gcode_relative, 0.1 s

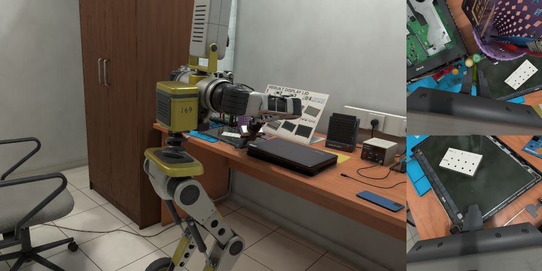R 427 200 772, 13 63 -77, 98 -21 -1, 0. L 517 505 868, 9 0 -100, -38 -93 -3, 10. Base. Camera -632 -1185 1320, 48 83 -29, 87 -49 4

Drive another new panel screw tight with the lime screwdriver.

T2 G91 G1 X0.0 Y-0.1 Z-1.9 A0.0 B0.0 C1.4 S0.2
